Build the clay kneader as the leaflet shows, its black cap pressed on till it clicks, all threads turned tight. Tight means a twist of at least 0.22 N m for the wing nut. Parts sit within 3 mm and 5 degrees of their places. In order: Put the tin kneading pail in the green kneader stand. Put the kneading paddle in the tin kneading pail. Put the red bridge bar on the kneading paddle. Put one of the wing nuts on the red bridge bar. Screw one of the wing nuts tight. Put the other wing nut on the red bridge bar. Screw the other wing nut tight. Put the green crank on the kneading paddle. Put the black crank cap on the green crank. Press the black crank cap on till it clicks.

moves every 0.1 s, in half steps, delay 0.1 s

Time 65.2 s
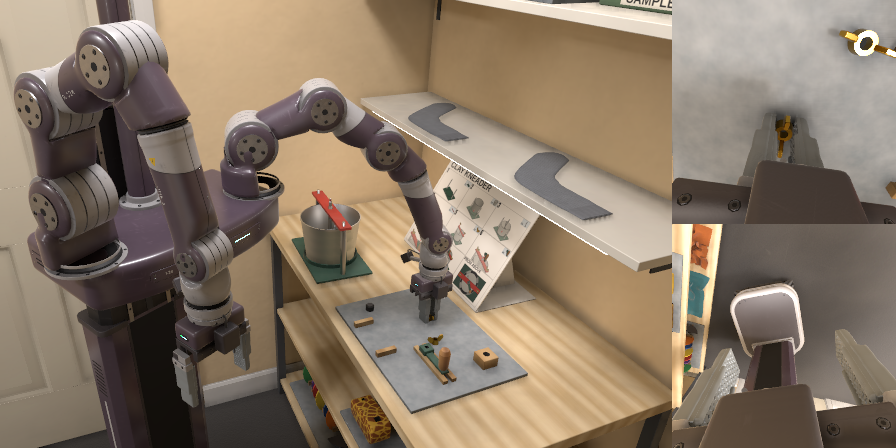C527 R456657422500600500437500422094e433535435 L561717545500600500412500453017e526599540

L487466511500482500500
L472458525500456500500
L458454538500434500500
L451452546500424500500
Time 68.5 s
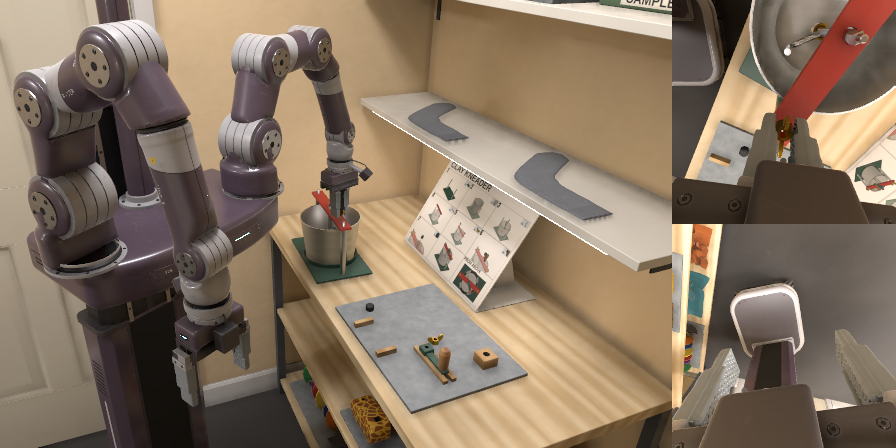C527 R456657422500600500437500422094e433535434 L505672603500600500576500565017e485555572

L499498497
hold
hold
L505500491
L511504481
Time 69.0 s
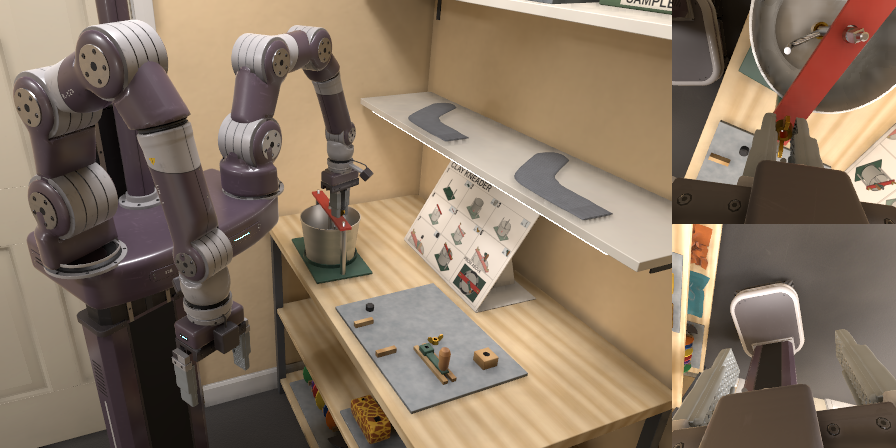C527 R456657422500600500437500422094e433535434 L505672602500600500576500565017e485555572

L512508479500502500500
L510510483
L505512491
L501512498
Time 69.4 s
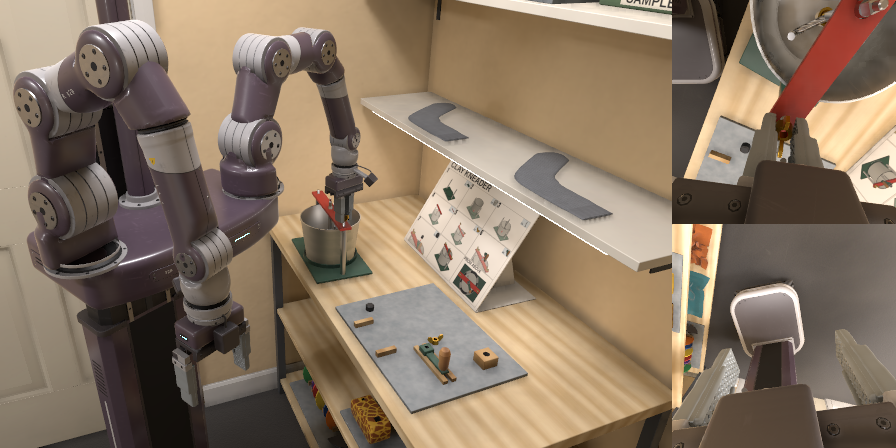C527 R456657422500600500437500422094e433535434 L508675599500600500577500564017e488557571

L498512499
L498510499
hold
L498502499
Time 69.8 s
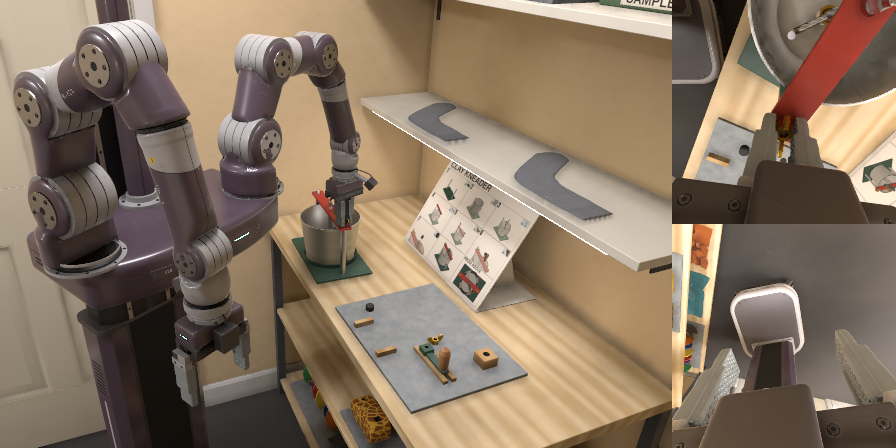C527 R456657422500600500437500422094e433535434 L508677599500600500577500564017e488558572

hold
hold
L498502499500546500500
L500502500500592500500
L500502500500608500500e500504496
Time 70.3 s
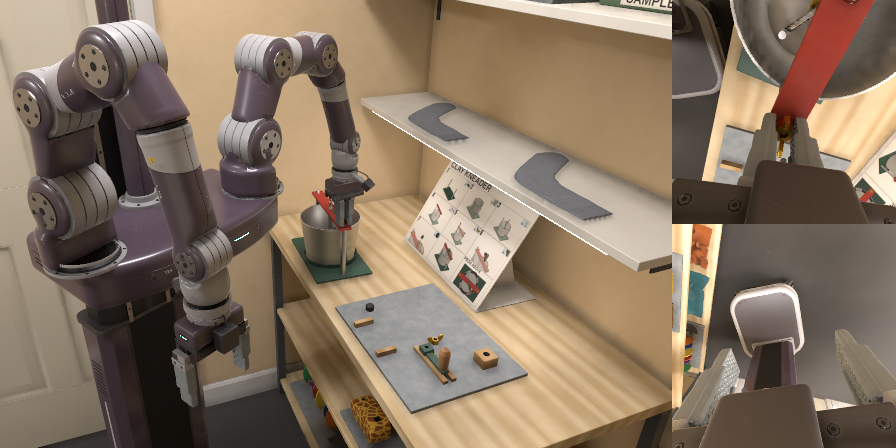C527 R456657422500600500437500422094e433535434 L508677599500600500594500535017e488558572

L501502498500610500500
L501502498500608500500
L501502498500608500500
L501502498500610500500
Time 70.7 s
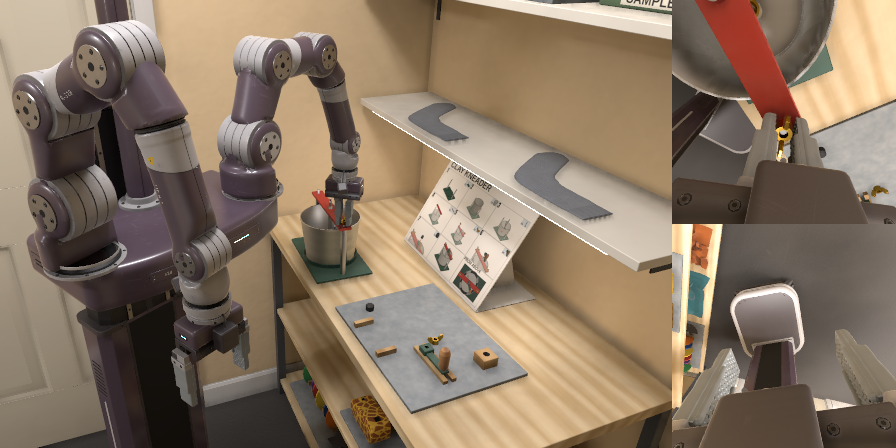C527 R456657422500600500437500422094e432536435 L508677599500600500589500454017e488558571

L499502497500610500500
L499502497500608500500
L499502497500600500500
L499502497500562500500
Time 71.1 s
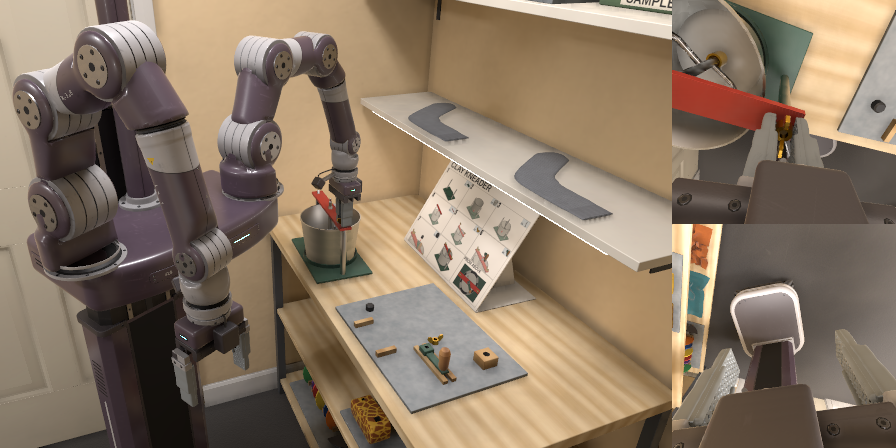C527 R456657422500600500437500422094e432536435 L508677599500600500528500404017e488558572

L499500497500522500500
hold
hold
L499502497499500502523
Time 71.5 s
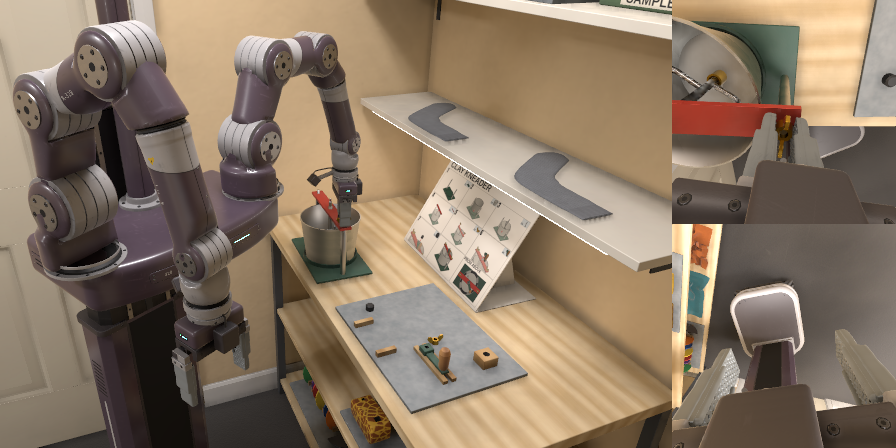C527 R456657422500600500437500422094e432536435 L508677599500600500519500402017e488558572

hold
hold
L500496500
L498494499
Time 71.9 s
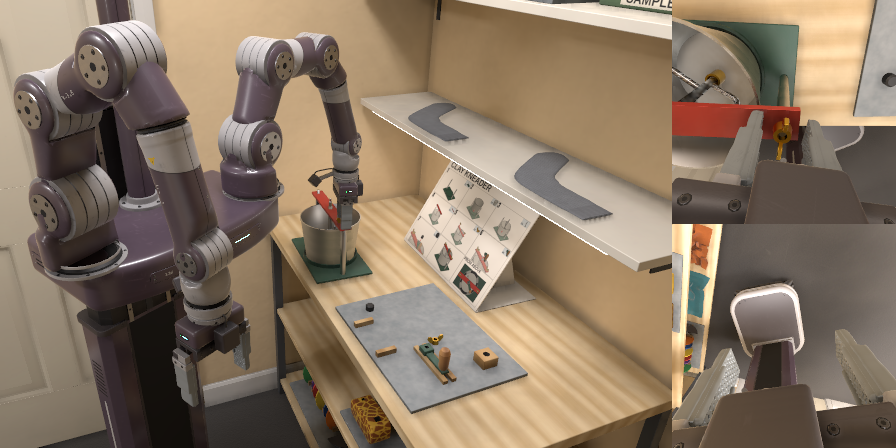C527 R456657422500600500437500422094e432536435 L508677599499600499519500402040e489558572

L497484505
L490476510501498498500
L471484507500490500500
L452494503500480500500
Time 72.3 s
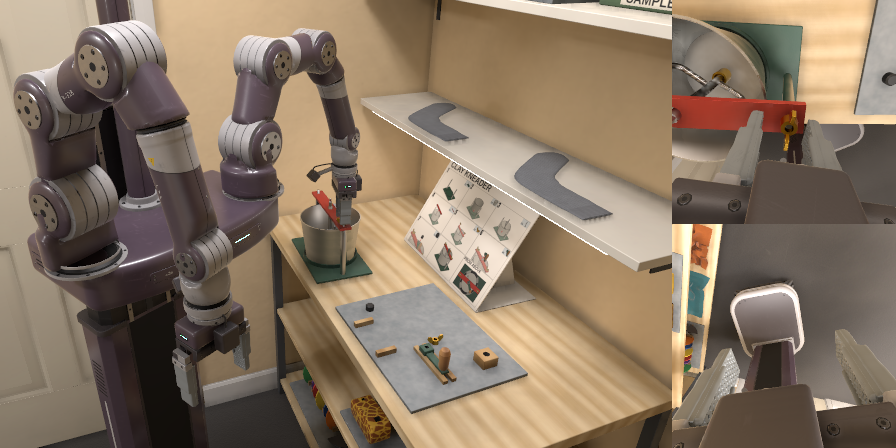C527 R456657422500600500437500422094e432536435 L505674600500600500522500402040e486556572

L456498512500474500500
L470500524500474500500
L496500532502474501500
L516498532502474501500
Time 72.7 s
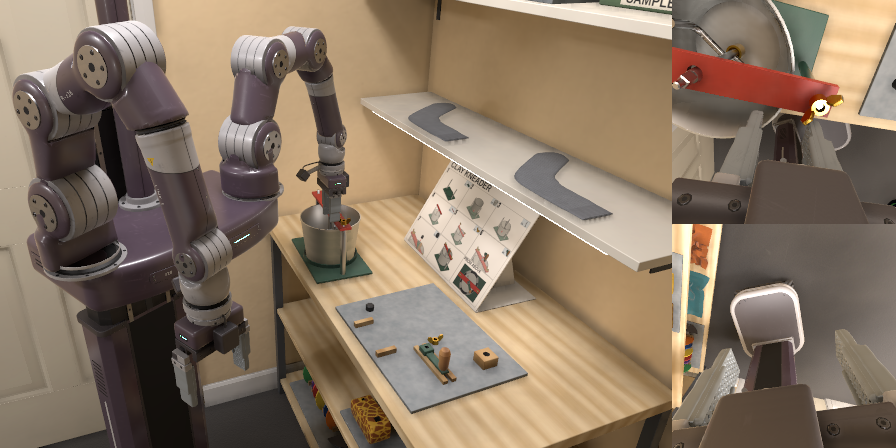C527 R456657422500600500437500422094e432536435 L499674605500600500541500409040e483556575

L536498530500474500500
L546498524500474500500
L542498503502474501500
L530500480503474499500
